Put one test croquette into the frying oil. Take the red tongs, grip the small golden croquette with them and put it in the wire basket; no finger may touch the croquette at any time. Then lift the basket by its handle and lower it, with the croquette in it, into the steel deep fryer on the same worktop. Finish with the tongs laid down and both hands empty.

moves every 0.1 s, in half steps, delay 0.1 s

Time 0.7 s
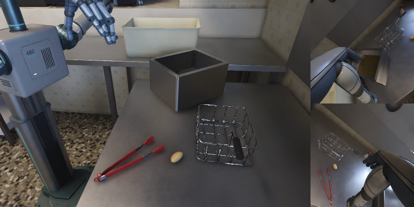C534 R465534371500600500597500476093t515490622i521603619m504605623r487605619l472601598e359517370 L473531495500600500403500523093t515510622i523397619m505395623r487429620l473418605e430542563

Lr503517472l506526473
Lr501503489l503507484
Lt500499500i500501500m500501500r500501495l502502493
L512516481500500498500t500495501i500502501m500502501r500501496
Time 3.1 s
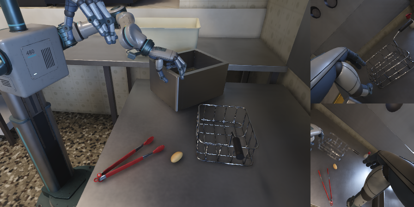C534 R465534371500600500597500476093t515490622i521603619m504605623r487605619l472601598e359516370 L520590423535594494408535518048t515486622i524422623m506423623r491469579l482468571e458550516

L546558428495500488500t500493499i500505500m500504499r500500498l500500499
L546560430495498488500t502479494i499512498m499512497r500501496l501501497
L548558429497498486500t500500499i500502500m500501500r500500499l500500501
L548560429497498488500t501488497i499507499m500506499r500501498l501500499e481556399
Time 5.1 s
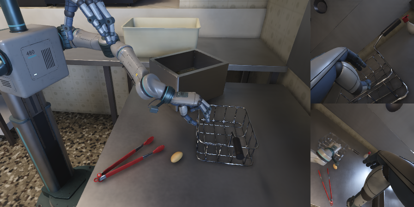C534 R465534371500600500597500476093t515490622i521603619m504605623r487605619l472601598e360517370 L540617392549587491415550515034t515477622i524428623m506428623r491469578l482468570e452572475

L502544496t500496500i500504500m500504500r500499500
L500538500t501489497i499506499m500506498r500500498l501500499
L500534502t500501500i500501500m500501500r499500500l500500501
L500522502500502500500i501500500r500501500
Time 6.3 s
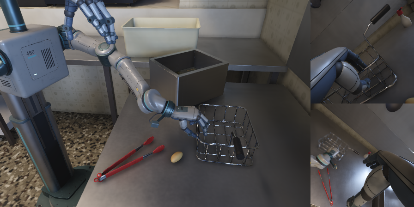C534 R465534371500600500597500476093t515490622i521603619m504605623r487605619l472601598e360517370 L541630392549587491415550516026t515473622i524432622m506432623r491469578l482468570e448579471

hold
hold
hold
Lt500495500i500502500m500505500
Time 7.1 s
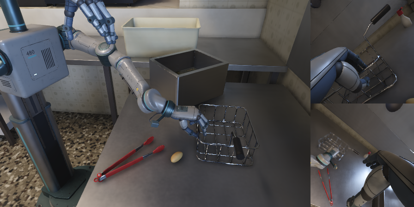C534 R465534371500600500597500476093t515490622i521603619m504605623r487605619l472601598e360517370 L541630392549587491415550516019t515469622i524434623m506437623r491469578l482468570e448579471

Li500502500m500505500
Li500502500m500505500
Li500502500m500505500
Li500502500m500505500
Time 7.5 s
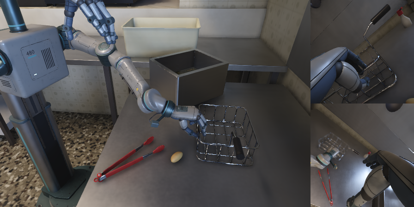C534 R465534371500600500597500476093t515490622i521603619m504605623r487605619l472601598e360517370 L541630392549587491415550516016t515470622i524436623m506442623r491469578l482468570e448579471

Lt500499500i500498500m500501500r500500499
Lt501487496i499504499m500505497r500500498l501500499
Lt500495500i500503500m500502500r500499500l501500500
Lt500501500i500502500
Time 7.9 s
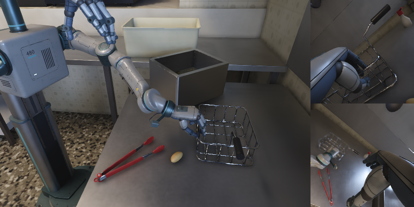C534 R465534371500600500597500476093t515490622i521603619m504605623r487605619l472601598e360517370 L541630392549587491415550516011t515468621i524437622m506447622r491469578l482468570e448579471

Lt500504501i500501500m500498501
Li500502500
Li500503499
Li500501500
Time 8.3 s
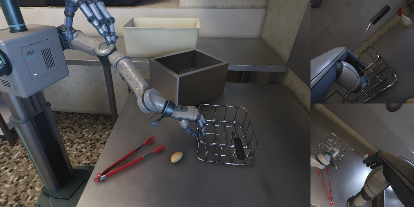C534 R465534371500600500597500476093t515490622i521603619m504605623r487605619l472601598e360517370 L541630392549587491415550516011t515469622i524440622m506446623r492468579l482468570e448579471

Li500501500
Li500499500
Li500503499
Li500505499
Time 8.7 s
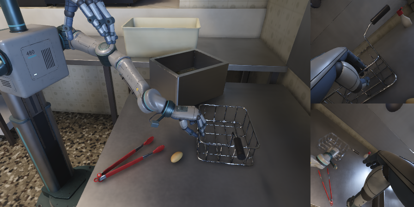C534 R465534371500600500597500476093t515490622i521603619m504605623r487605619l472601598e360517370 L541630392549587491415550516011t515469622i524442622m506446623r492468579l482468570e448579471

Li500504499
Lt501489497i499499500m500505497r500501499
Lt503473489i497507498m499513493r500501496l501500497
Lt506460478i496516494m498520488l501501496
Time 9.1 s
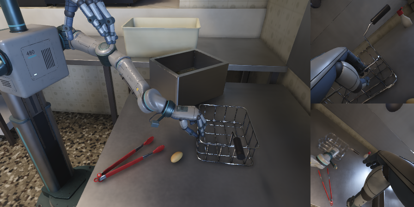C534 R465534371500600500597500476093t515490622i521603619m504605623r487605619l472601598e360517370 L541630392549587491415550516008t515468622i524444622m506446623r492468579l482468570e448579471

Lt506461476i496520492m497521487r500501496
Lt506461475i497521490m496522486r500501496l501501496
Li497520491m497522486r500501496l502500496
Lr500501496
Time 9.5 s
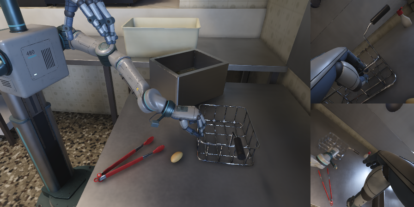C534 R465534371500600500597500476093t515490622i521603619m504605623r487605619l472601598e360517370 L541630392548587491414549516001t515463621i524445621m506449622r492469575l483469566e448579471

Lr500501496l501500496
hold
L497500508500506496500r500501496l500501496
L492500523500518496500m497523485r500501496l500500497
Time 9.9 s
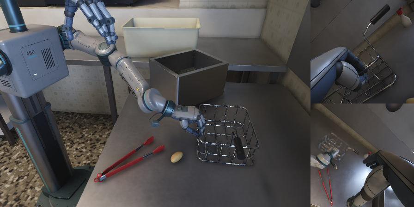C534 R465534371500600500597500476093t515490622i521603619m504605623r487605619l472601598e360517370 L541630392548587491414549516000t515462620i521446621m506449622r492471570l484469561e448579471

L489498537500526498500e549468594
L486498543500528498500m497522485r500500496
L484498542500528498500
L483498538500528498500
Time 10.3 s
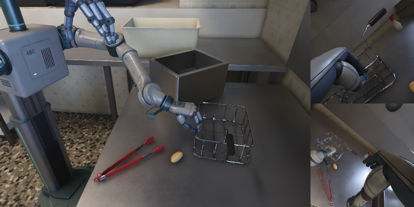C534 R465534371500600500597500476093t515490622i521603619m504605623r487605619l472601598e359516370 L538630398547587483419550530000t515463621i521445621m506450622r492472566l483469557e457573487

L481498538498530498500
L478498546498532498500i498520491r500500497
L474498550500534498500
L472500551500534500500
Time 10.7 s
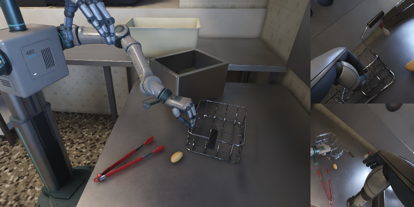C534 R465534371500600500597500476093t515490622i521603619m504605623r487605619l472601598e359516370 L533630406542587473427550547000t516463621i522445621m506450622r492472565l483469557e461568504

L470500549498530500500t504462476e498514585
L466500551500528498500e492528591
L463500554500526498500e488526587
L462500552498524498500i497519492e481522578
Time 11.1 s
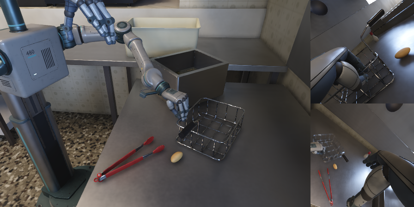C534 R465534371500600500597500476093t515490622i521603619m504605623r487605619l472601598e359517370 L526630417534587465439549563000t516463621i523445621m506450622r492472564l483469557e460569522

L469500539498518498500e485516556
L486500519e491510529
Le497504508
hold
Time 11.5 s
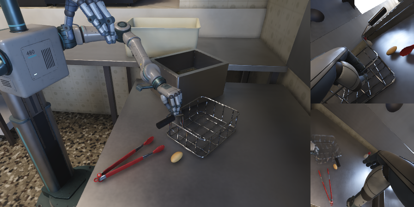C534 R465534371500600500597500477093t515490622i521603619m504605623r487605619l472601598e360517370 L520630425530587460448550569000t515463621i521445621m506450622r492472564l483469557e457571534

hold
hold
Lt502479490i500510496m499512493r500500499
Lt500501500i500499500m501500500r500500501l500500501
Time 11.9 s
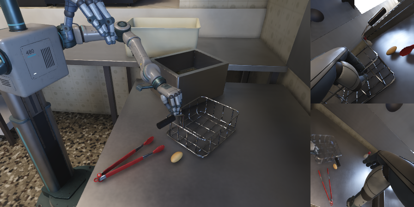C534 R465534371500600500597500476093t515490622i521603619m504605623r487605619l472601598e359516370 L520630424530587461448549569000t515463621i521445621m506450622r492472564l483469557e457571534

Lt500502500i500498501m501498500r499500500l500500499
Lt500504500i499496501m501496500r500500499l501500500
Lt500509500i500489501m500485499r500500503l500500502
L500500500t500511500i501484501m500482499r500500505l500500509
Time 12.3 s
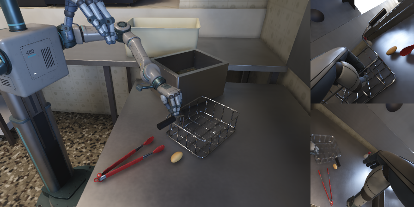C534 R465534371500600500597500476093t515490622i521603619m504605623r487605619l472601598e359516370 L520630425530587460448550569006t515466621i521442622m507447623r492472565l483469556e457571534

L500500500500500500500t500506501i502491500m500488500r499498509l499500507
Li502499500r499499506l500499509
Lt500499501l500499506
Lr500499503l500499506
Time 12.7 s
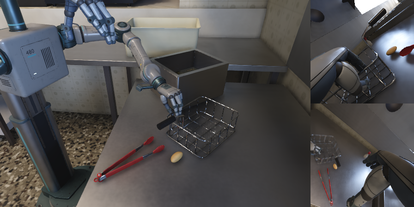C534 R465534371500600500597500476093t515490622i521603619m504605623r487605619l472601598e359516370 L520630424530587460448550569029t515474622i523430623m507431622r492470573l482469564e457571534

Lr500499503l500499502
Ll500499502
Lr500499502l500499502
hold
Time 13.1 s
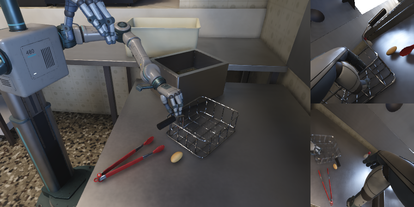C534 R465534371500600500597500476093t515490622i521603619m504605623r487605619l472601598e359516370 L520630424530587460448550569027t515473622i523432623m506431623r492469577l482468569e457571534

hold
hold
Ri501500500r500493502l500499501
Ri502500500m501500500r500469502l501484506
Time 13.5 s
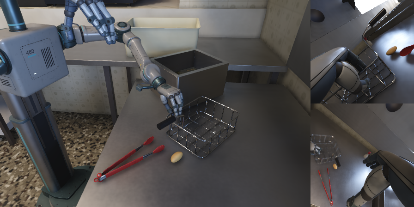C534 R465534371500600500597500476093t515490622i521603619m504605623r487605619l472601598e359516370 L520630424530587460448550569027t515473622i523432623m506431623r492469578l482468570e457571534

Rm502500500r502439484l505455503
Rm502500500r503437461l508440484
Ri501500500r501458458l508451470
Rr500486475l505475473
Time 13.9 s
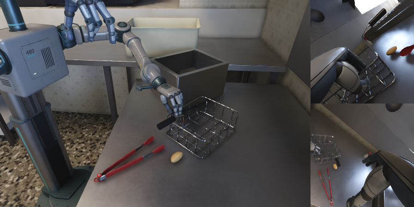C534 R465534371500600500597500476093t515490622i523603619m506605623r490547607l476559602e359516370 L520630424530587460448550569027t515473622i523432623m506431623r492469578l482468570e457571534

Rr501497493l503491483
Rr501499497
R504524502502506498500t500504501i500499501m500498501r501499496l503498495 L500480500e498492504
R510570505503514494500t500516502i500493502m500492501r501499495l502499496 L498446498e497468508
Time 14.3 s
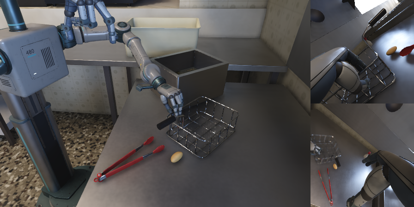C534 R465534371500600500597500476093t515490622i524603619m506605623r490532582l480533575e359516370 L520630424530587460448550569027t515473622i523432623m506431623r492469578l482468570e457571534

R513600507505520491500t500505500i500496501m500495500r500500498l501500498 L496422498e495454510
R515608509505522491500t500501499 L494414499e491446513
R515610509505524491500t500498498m500498499 L494418503e491440507
R517612511505524491500t500501500i500496502m501500500 L497422510502502502500
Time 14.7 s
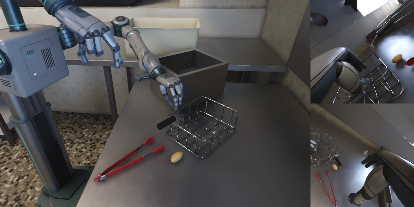C534 R468553373505600503593496464086t515498623i524599620m506599623r491531578l482532570e356519367 L519615424530586460448550569027t515473622i523432623m506431623r492469578l482468570e456563536

R517610511505524490500t500513501i499487503m500493500r500499497l501500498e510500501 L498426520504504502500
R515608509505522490500t500504500i500495502m500496500r500500499l501500501e521500506 L499430534504504504500
R513602507505520491500t500502500i500497501m500496500e527498512 L500440544506504503500
R511586507503518492500t500500499i501500500m500496500r500500501e531496515 L504450550506504503500
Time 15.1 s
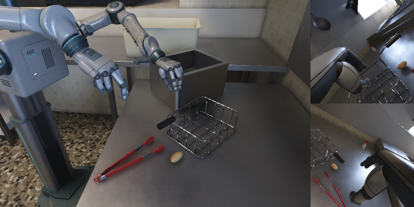C534 R471574375512599505586492449075t515503623i523591622m506596623r491531577l482532569e359519367 L519601428529588461449548571027t515473622i523432623m506431623r492469578l482468570e451544537

R511578507503518494500t500505500i500494501r500500499l501500500e536496517 L511454557506502501500e429368426
R512584505503518494500t501519499i499488501m500490499r500499496l501500497e544500518 L516450569508502501500e430400432
R515598509505522491500t500506500i500496501m500496500r500500499l500501500e556508521 L511454581512504505500e437426443
R517606511505524490500t501518498i499492501m500489499r500499497l501500498e566518518 L512452589513506507500e448448458
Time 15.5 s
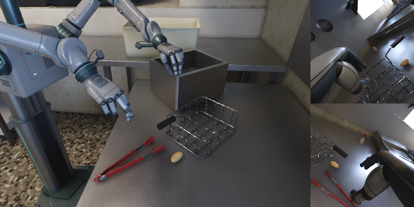C534 R474596376519598506576489436063t515510622i524586623m506589623r491531577l482532569e367518371 L520589442526590465450544575027t515473622i523432623m506431623r492469578l482468570e437518525

R517610511505524490500t499491500i501506499m500503500r500500502l500501502e572530516 L514450591513506507500e459466474
R517608509505522490500e573542511 L514452589512506505500
R517608509505524490500e573554507 L512454587514506505500e480484480
R513578509503518492500t500494500 L508468564510504505500e488490473
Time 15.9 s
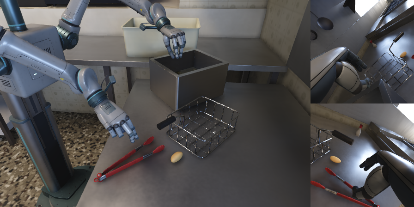C534 R477617378525597506565487425054t515516622i523584624m506585623r491531577l482532569e382525374 L523579459522593471451536579027t515473622i523432623m506431623r492469578l482468570e428510519

R505536506502508496500i500501500 L505486528e496496482
hold
hold
hold
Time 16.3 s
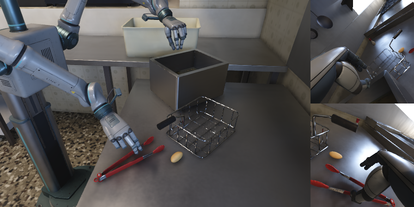C534 R479630380530595505557486419068t515506622i524589623m506589623r491531578l482533570e389531375 L524573470519595476452531582026t515473622i523432623m506431623r492469578l482468570e426508516

hold
hold
L500504498
hold
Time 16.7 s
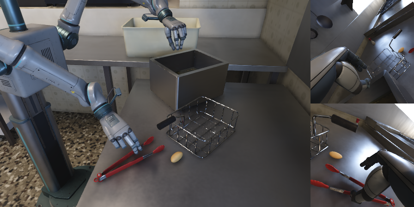C534 R479630380530595505557486419068t515506622i524589623m506589623r491531578l482533570e389531375 L524573470519595476452531582026t515473622i523432623m506431623r492469578l482468570e426508516

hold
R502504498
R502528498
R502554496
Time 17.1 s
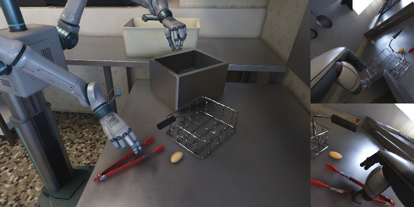C534 R479630380530595505557486419068t515506622i524589623m506589623r491531578l482533570e389531375 L524574470519595476452531582026t515473622i523432623m506431623r492469578l482468570e426508516

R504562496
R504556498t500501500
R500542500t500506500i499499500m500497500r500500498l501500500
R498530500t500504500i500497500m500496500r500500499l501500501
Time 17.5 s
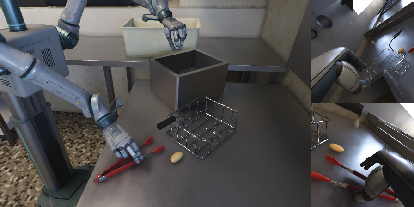C534 R480642379530595505557486419068t515506622i524589623m506589623r491531578l482533570e395538374 L524574470519595476452530582026t515473622i523432623m506431623r492469578l482468570e426508516

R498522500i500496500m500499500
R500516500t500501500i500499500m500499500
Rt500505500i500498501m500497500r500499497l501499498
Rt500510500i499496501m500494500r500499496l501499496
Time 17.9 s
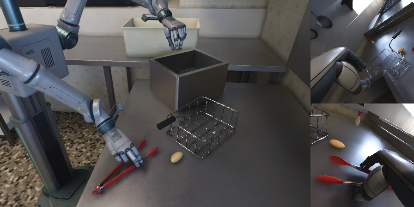C534 R480646379531595505557486419062t516511622i524587623m506589623r491531578l482532570e396541374 L524573470519595476452531582026t515473622i523432623m506431623r492469578l482468570e426508516

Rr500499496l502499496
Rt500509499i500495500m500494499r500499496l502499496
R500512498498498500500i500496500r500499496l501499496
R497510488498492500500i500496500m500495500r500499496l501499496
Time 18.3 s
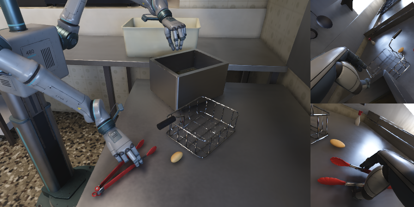C534 R480646379530595506557487419054t516516621i523584623m506585623r492530575l483531566e396541374 L524574470519595476452531582026t515473622i523432623m506431623r492469578l482468570e426508516

R492510479498486500500t498505500i500496500m500495500r500499496l501499496
R488510473500484500500t496502500i500497500m500497500r500499496l501500497e473510464
R486508473500482500500t494500501i500499500m500499500r500499496e468516459
R486508473498482500500t494498501e466518459
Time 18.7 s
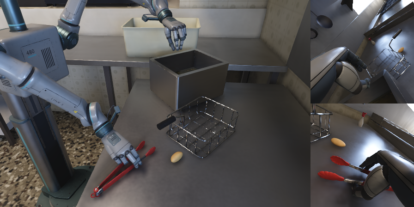C534 R479646377530595507563486423047t519520621i523581623m506582623r492529571l484530561e393542370 L524574471519595476452531582026t515473622i523432623m506431623r492469578l482468570e426508516

R486510475498482500500t494497501r500501498l500501502e469516465
R490510483i500499500r500501500l500501504e480512478
Rt494496501i500499500m500501500r500501502l500501505e491508489
R498510496i500499500r500501503l500501505
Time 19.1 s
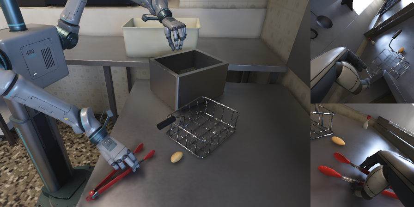C534 R476646372529595511572486432048t520519621i524582623m506581623r492529569l483531561e386544363 L524574470519595476452531582026t515473622i523432623m506431623r492469578l482468570e426509516

Ri500499500r500501503l500501505
Rt496497500i500499500l500500502
R498508498t499499500i500499500r500500499l500500499
R498506498t500499500i500501500m500501500r500499497l500500498
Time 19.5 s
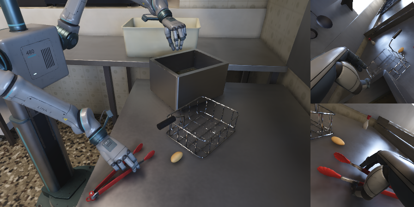C534 R476646372529595511572486432050t520519621i524584623m506582623r492530574l483531565e386544363 L524574470519595476452531582026t515473622i523432623m506431623r492469578l482468570e426508516

R498504498t500497501i500503500m500503500l500500498
R498502498t499494501i500504500m500505500
Rt496483501i500510498m500510500r500501503l500500502
R498500498t494480500i500511498
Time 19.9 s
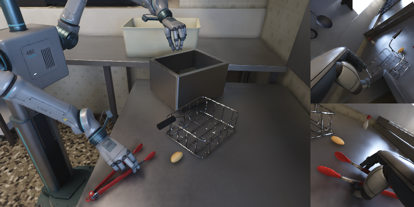C534 R476646372528595511572486432054t521518621i524588623m507585623r492529571l483531563e386544363 L524574470519595476452531582026t515473622i523432623m506431623r492469578l482468570e426508516

R493500493500502500500t492479499i500505499m500505500
R489504485500504500500t492485499i500497501m500499500r499501504l500501506
R486508479t492490499m500499500
R486510479500502500500t494498500i500495501m500496500
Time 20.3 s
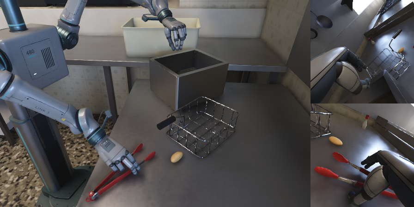C534 R475646370529595511571486431079t518500621i524595622m507593623r492531575l483531566e385543362 L524574470519595476452531582026t515473622i523432623m506431623r492469578l482468570e426508516

R489512485t496504501i500497501e489512487
R495514492t496506501e493516489
R497514494t495506501e499514494
Rt495506500 L504502498
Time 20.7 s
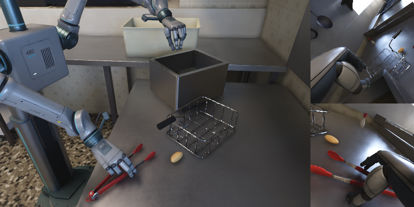C534 R473646368529595512570487430078t520497622i524590623m507589623r491531578l482532570e382544360 L524574470519595476452531582026t515473622i523432623m506431623r492469578l482468570e426509516

R502514496t495506500
hold
R502512496t495505500i500496500m500496500
R503506494t495505500
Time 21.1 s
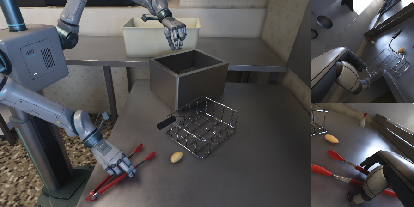C534 R473646368528595512571488430072t520502622i524589623m507589623r491531578l482532570e382544360 L524574471519595476452531582026t515473622i523432623m506431623r492469578l482468570e427509516

R505498493t495511500i500495500m500495500
Rt496511500i500495500m500495500
R502500498t498510500i500494500m500490500
R500502500t499507500i500495500m500495500
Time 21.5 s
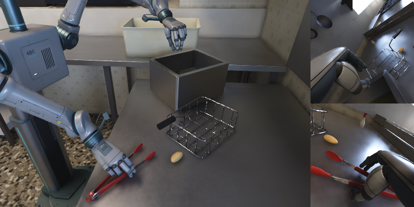C534 R474646367528595511571487430058t516511622i524584623m506584623r491531578l482532570e382544360 L524574470519595476452530582026t515473622i523432623m506431623r492469578l482468570e426509516

R500502500t499506500i500495500m500495500
Rt500501500i500499500m500499500
Rt500499500i500498500m500497500r500500498
Rt500503499i499496500m500496499r500499496l501499497
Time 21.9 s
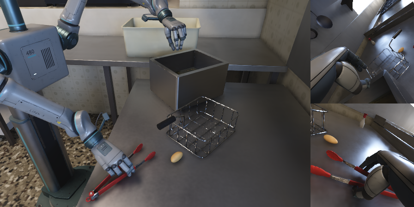C534 R473646367529595511570487430047t515517622i524579623m506577623r491531578l482532570e382544360 L524574470519595476452531582026t515473622i523432623m506431623r492469578l482468570e426509516

Rl501499496
Rt500508499i500494500m500493499r500499496l502499496
Rr500499496l502500496
Rt500508499i500495500r500499496l501500496
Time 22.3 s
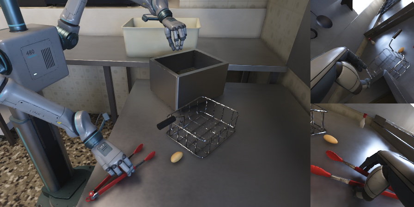C534 R474646367529595511570486430044t516517622i523576623m507575622r491530575l483531566e382544360 L524574470519595476452531582026t515473622i523432623m506431623r492469578l482468570e426509516

Rt500508499i500495500m500495500r500499496l501499496
Rt500508498i500495499m499494499r500499496l500499496
Rt500505499r500499496l500500497
Rt500505499m500495499r500499496l500501499
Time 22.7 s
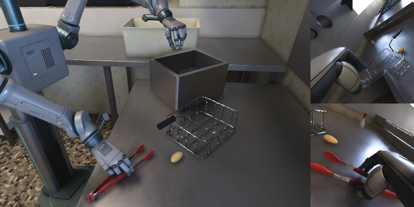C534 R474646367529595511570486430036t516521621i524572623m507571623r492529571l484530561e382544360 L524574470519595476452531582026t515473622i523432623m506431623r492469578l482468570e426509516

hold
Rm500497500r500500497l500501502
hold
hold
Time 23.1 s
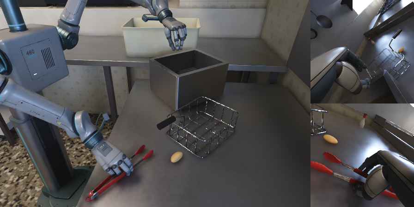C534 R474646367529595511570486430033t516521621i524570622m506569623r492528568l483531559e382545360 L524574470519595476452531582026t515473622i523432623m506431623r492469578l482468570e426509516

hold
hold
hold
hold
